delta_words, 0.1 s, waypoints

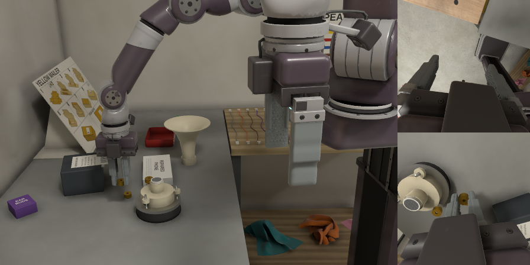R -212 493 971, 0 100 -1, -100 0 4, 20. L 99 204 455, 1 100 0, -9 0 100, 94. Base. Camera 1399, -1 36 93, 100 3 0

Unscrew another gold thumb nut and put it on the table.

R left 21 down 45 away 3 cw 22 tipleft 1 close 5 L right 0 tipaway 0 B500500500
